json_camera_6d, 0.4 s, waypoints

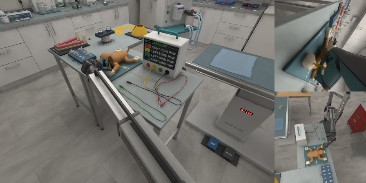R -185 -168 956, 76 4 65, -56 -49 67, 0, tips 19 37 104, 19 57 103, 7 32 70, -8 29 64, -17 31 57. Base. Camera 1437, 0 -74 -67
{"arm": {"position": [-0.185, -0.168, 0.956], "rotation": [-0.345, 0.871, 0.349, -0.557, -0.490, 0.671], "gripper": 0.000, "thumb": [0.019, 0.037, 0.104], "index": [0.019, 0.057, 0.103], "middle": [0.007, 0.032, 0.070], "ring": [-0.008, 0.029, 0.064], "little": [-0.017, 0.031, 0.057]}, "base": [0.000, 0.000, 0.000]}

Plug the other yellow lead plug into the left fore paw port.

{"arm": {"position": [-0.185, -0.166, 0.957], "rotation": [-0.347, 0.870, 0.350, -0.561, -0.491, 0.666], "gripper": 0.000, "thumb": [0.023, 0.062, 0.084], "index": [0.025, 0.035, 0.085], "middle": [0.007, 0.032, 0.071], "ring": [-0.008, 0.029, 0.063], "little": [-0.017, 0.031, 0.057]}, "base": [0.000, 0.000, 0.001]}
